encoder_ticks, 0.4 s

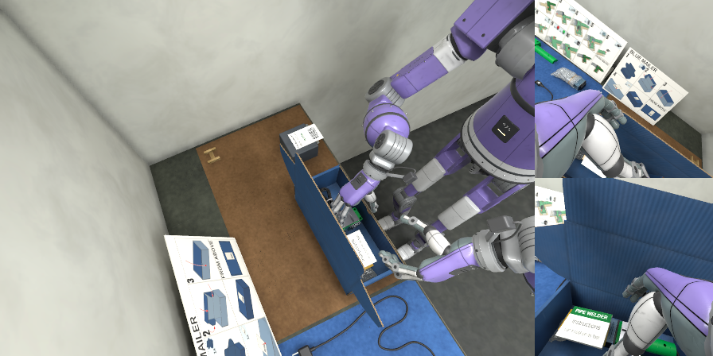R joints 46 20 -46 111 19 -84 65, 473 11 197, 2 34 -94, 100 -8 -1, 88, tips 15 -5 124, 21 98 126, 4 98 125, -12 99 122. L joints 63 44 -24 116 64 -89 109, 503 138 419, 20 -82 -53, -73 -48 48, 66, tips 15 -6 125, 21 -87 126, 4 -87 125, -12 -88 122. Torso joints 522. Base. Camera 745 205 1020, -10 -45 -89, -91 40 -10
2575,2270,1525,3316,2259,1092,2787,88,15,-5,124,21,98,126,4,98,125,-12,99,122,2768,2553,1770,3364,2772,1031,3288,66,15,-6,125,21,-87,126,4,-87,125,-12,-88,122,522,0,0,2048

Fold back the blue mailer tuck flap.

2353,2489,1795,3448,2524,1288,2885,88,15,-5,124,21,98,125,4,99,125,-12,98,122,2796,2514,1765,3280,2822,929,3460,66,15,-6,125,21,-88,126,4,-88,125,-12,-88,122,522,0,0,2048
